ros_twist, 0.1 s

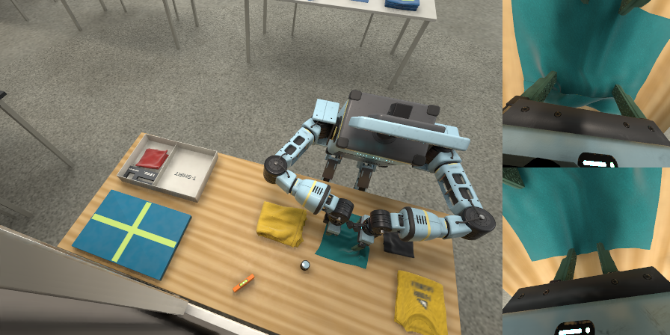R 476 -95 30, 0 0 -100, 100 -1 0, 39. L 476 24 29, 0 -10 -99, -100 1 0, 104. Base. Camera 939 -294 1136, -51 -18 -84, -31 95 -2

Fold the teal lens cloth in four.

right_twist: {linear: {x: -0.001, y: 0.001, z: -0.021}, angular: {x: 0.00, y: 0.00, z: 0.00}}
right_gripper: {position: 0.039}
left_twist: {linear: {x: 0.000, y: 0.000, z: -0.021}, angular: {x: 0.00, y: 0.00, z: 0.00}}
left_gripper: {position: 0.104}
cmd_vel: {linear: {x: 0.000, y: 0.000}, angular: {z: 0.00}}
